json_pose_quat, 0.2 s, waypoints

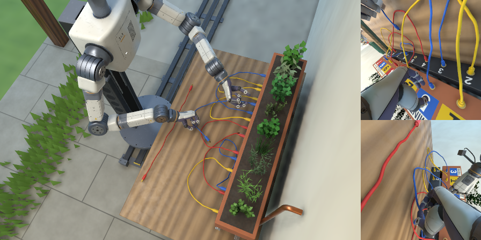R 496 -180 38, 66 -31 -68, 44 90 1, 0, tips 18 37 107, 19 52 108, 6 45 63, -10 43 57, -22 42 51. L 707 -18 168, 99 4 -16, 6 83 55, 27, tips 15 -26 124, 24 -68 125, 6 -68 125, -10 -40 66, -21 -39 59. Base. Camera 746 -736 1422, -23 37 -90, 94 32 -10
{"right": {"position": [0.496, -0.180, 0.038], "rotation": [0.389, 0.210, 0.893, -0.084], "gripper": 0.000, "thumb": [0.018, 0.037, 0.107], "index": [0.019, 0.052, 0.108], "middle": [0.006, 0.045, 0.063], "ring": [-0.010, 0.043, 0.057], "little": [-0.022, 0.042, 0.051]}, "left": {"position": [0.707, -0.018, 0.168], "rotation": [0.615, 0.207, 0.734, 0.201], "gripper": 0.027, "thumb": [0.015, -0.026, 0.124], "index": [0.024, -0.068, 0.125], "middle": [0.006, -0.068, 0.125], "ring": [-0.010, -0.040, 0.066], "little": [-0.021, -0.039, 0.059]}, "base": [0.000, 0.000, 0.000]}

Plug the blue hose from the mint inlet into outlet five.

{"right": {"thumb": [0.018, 0.042, 0.105], "index": [0.020, 0.047, 0.105], "middle": [0.006, 0.045, 0.064], "ring": [-0.010, 0.042, 0.056], "little": [-0.021, 0.041, 0.052]}, "left": {"ring": [-0.010, -0.041, 0.066]}}
